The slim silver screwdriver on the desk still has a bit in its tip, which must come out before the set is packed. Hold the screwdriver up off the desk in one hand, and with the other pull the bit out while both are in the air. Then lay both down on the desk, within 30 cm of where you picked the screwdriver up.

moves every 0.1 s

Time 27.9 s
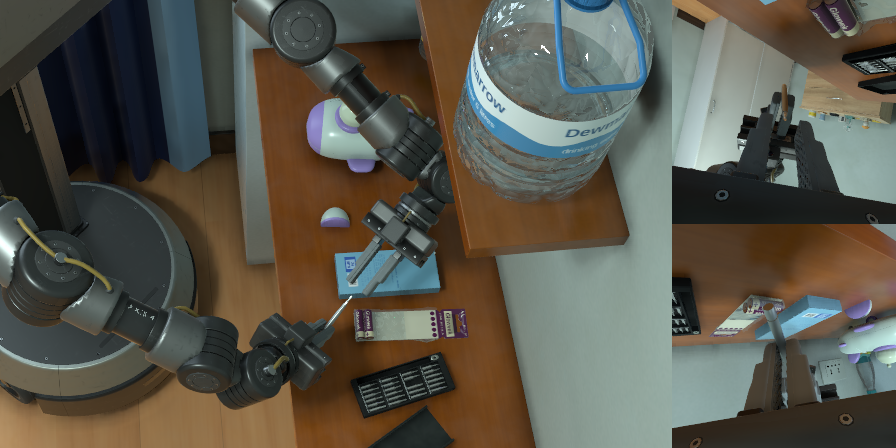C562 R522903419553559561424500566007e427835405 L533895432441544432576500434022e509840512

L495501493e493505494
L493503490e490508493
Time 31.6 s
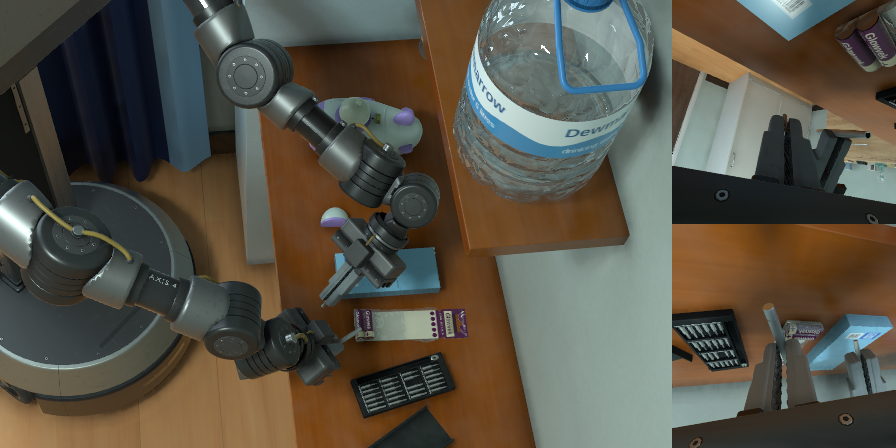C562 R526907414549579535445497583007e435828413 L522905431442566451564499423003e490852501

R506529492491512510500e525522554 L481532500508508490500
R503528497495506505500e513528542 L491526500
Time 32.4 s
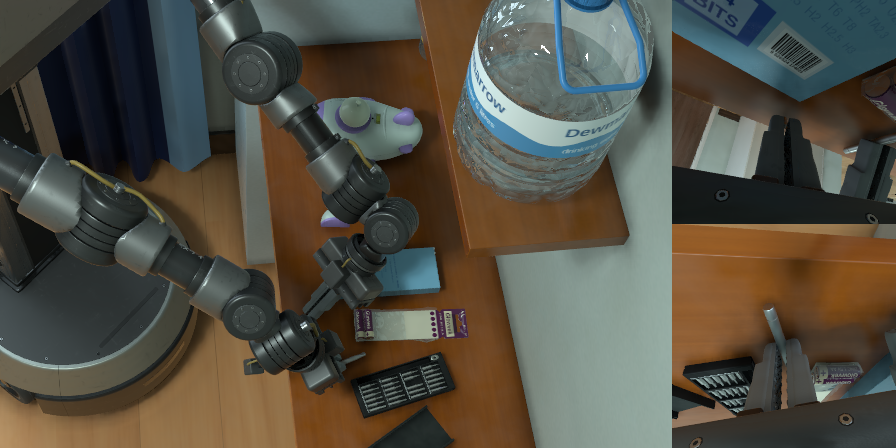C562 R528921411542588519458500591007e442841431 L516920432446576464556500417003e494851503

R500500499500500500500 L500502500500500500500
hold
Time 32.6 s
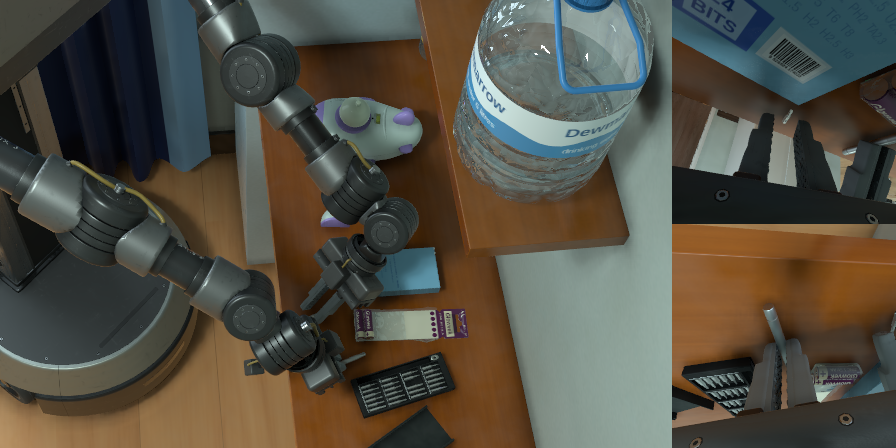C562 R528922411542588520458500591007e442841431 L516920432447576464556500417020e494851503

R500500500 L500499500
hold
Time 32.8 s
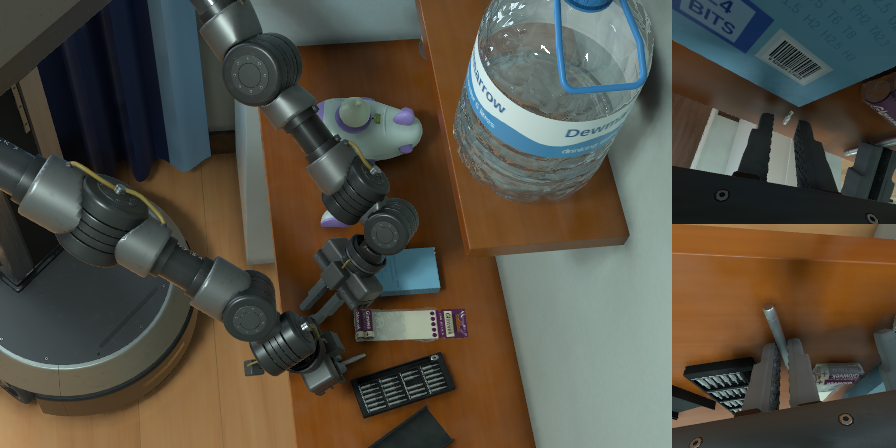C562 R528922411542588519458500591017e442841431 L516921432446576464556500417020e494850503

hold
L500500500
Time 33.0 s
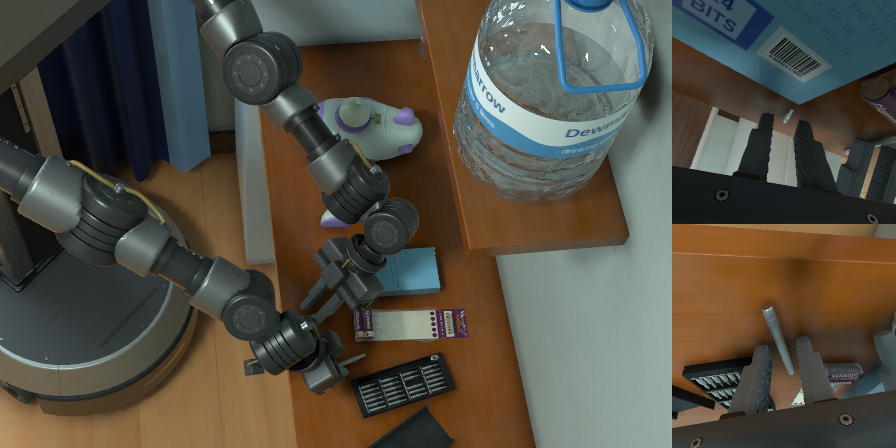C562 R528922411542588519458500591024e442841431 L516920432446576464556500417020e494850503

hold
hold
R500494500 L501495500e501491496
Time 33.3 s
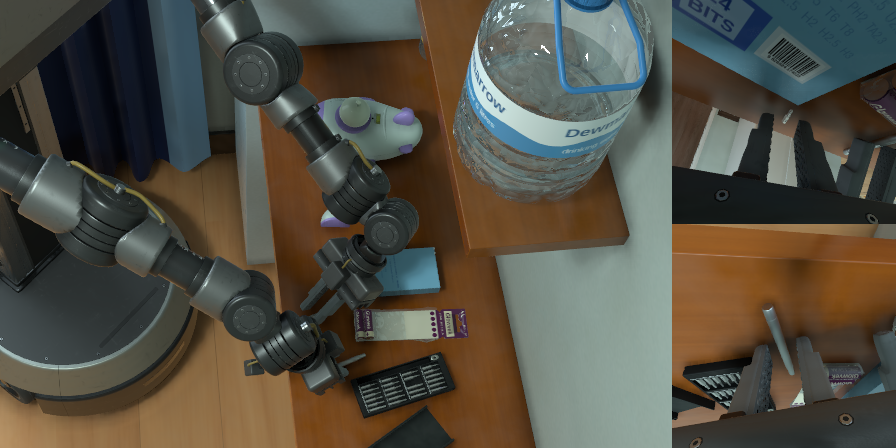C562 R528922411542588519458500591024e442841431 L516920432446576464556500417020e495850503

R500486500 L502489501e502483492
R500474499 L504479503e499481489
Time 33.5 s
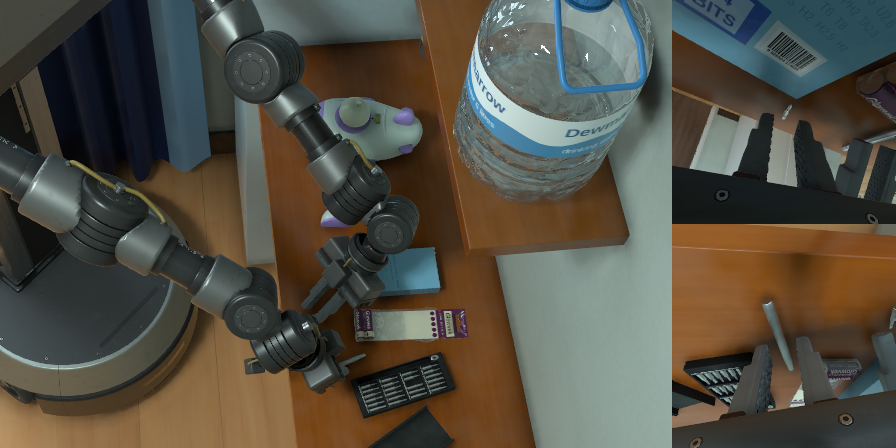C562 R528920411542588519458500591024e442838429 L516919432446576464556500417020e495847502

R499465499 L505472505e494486488
R499459500e495463473 L508463507
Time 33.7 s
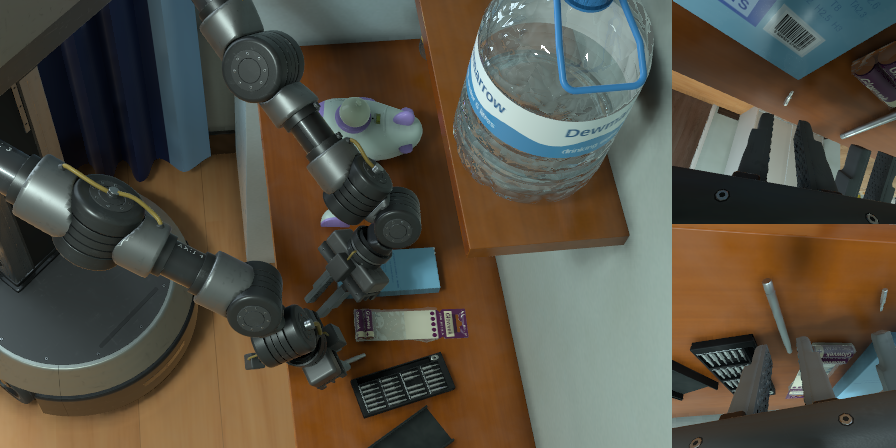C562 R528913411543588519458500591024e441831424 L518913433446576464556500417020e494844500

R499459501 L511458508
R499468502 L511460508
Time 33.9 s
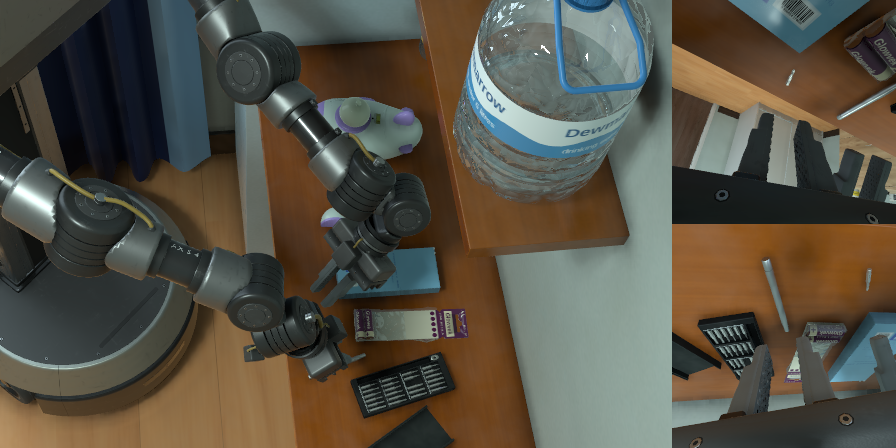C562 R528904411543588519458501591024e440824419 L520905434447576463556500417020e493842498

R500479501 L509466508
R500491501 L507476506
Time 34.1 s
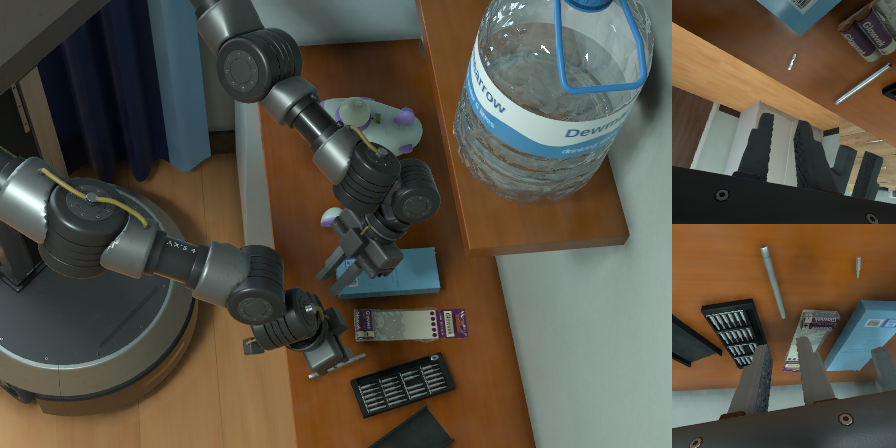C562 R528900411543588519458501591024e439820417 L522898436447576464556500417020e493840497

R500497500 L504484504
L502492502
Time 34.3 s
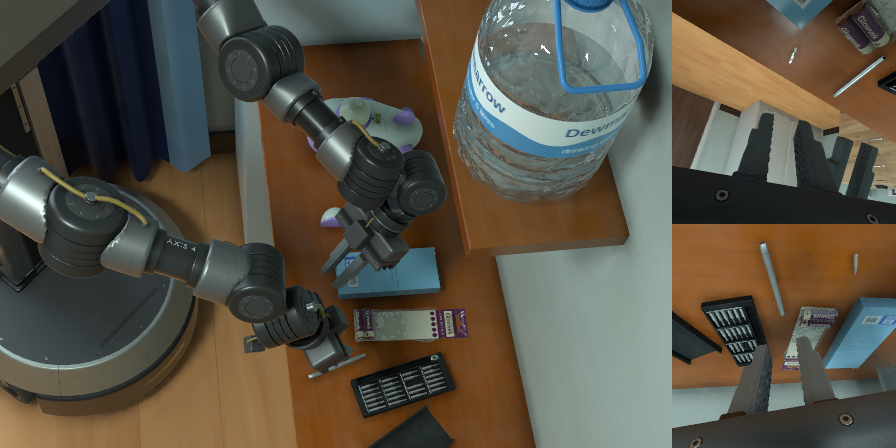C562 R528899411542588519458500591024e439820417 L523894436447576464556500417020e494839497

hold
hold
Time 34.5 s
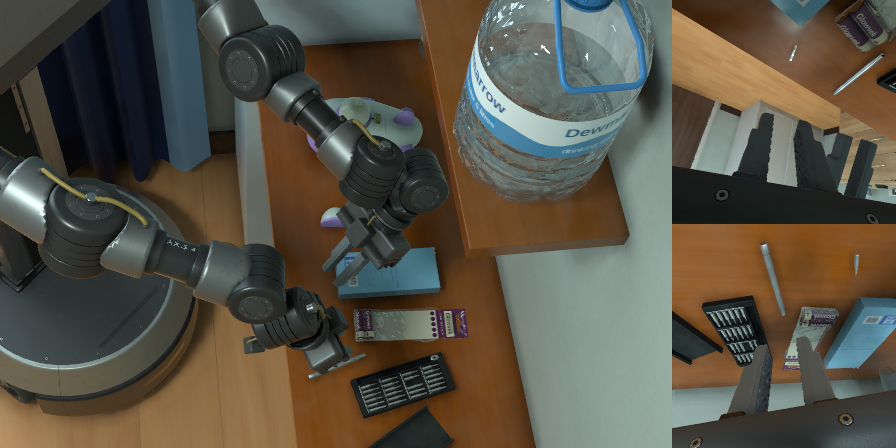C562 R528899411542588519458500591024e439820417 L523893436447576464556500417020e494839497

hold
hold
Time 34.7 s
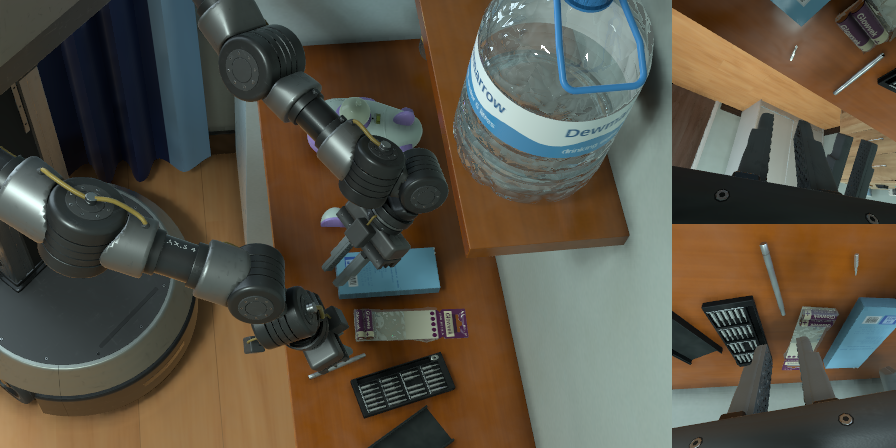C562 R528899411542588519458500591024e439820417 L523893437446576464556500417020e494839497

hold
hold
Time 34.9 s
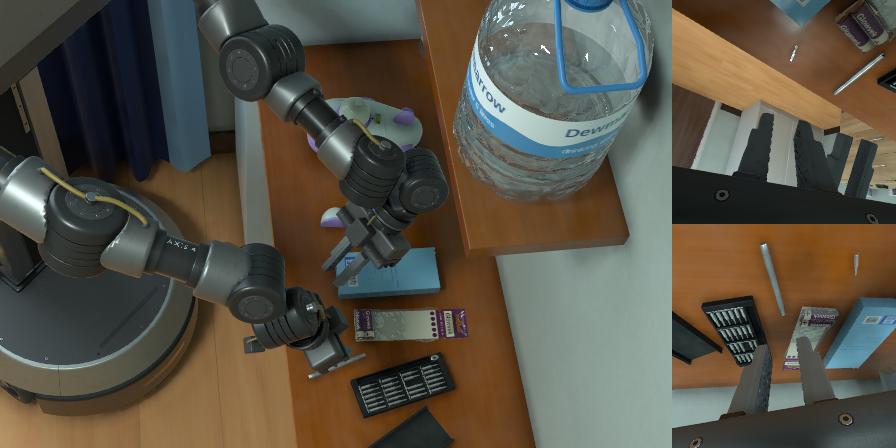C562 R528899411542588519458500591024e439820417 L523894437446576464556500417020e494839497

hold
hold
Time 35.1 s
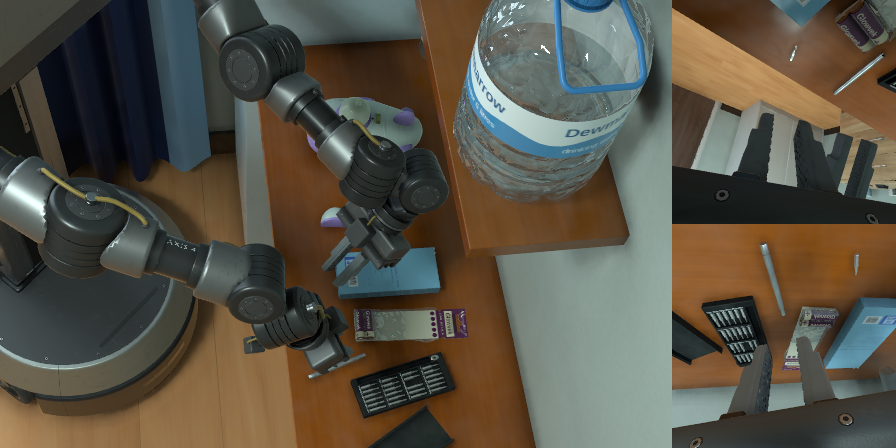C562 R528899411542588519458500591024e439820417 L523894437446576464556500417020e494839497

hold
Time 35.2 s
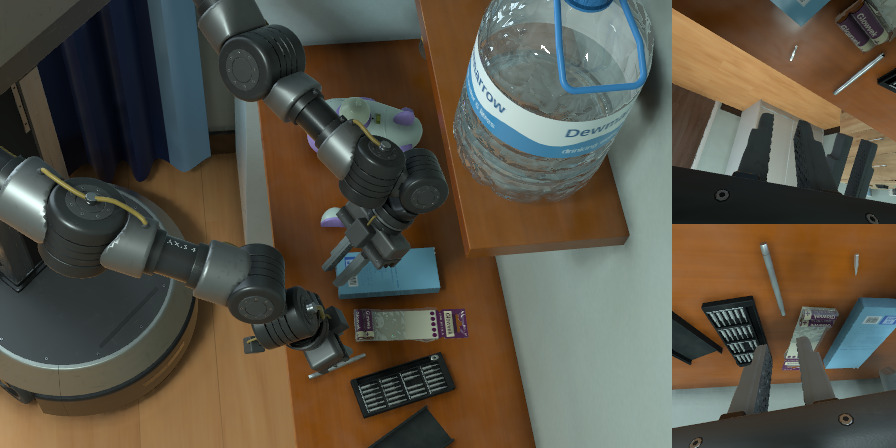C562 R528899411542588519458500591024e439820417 L523894437446576464556500417020e494839497

hold
hold
hold
L499500500
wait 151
done
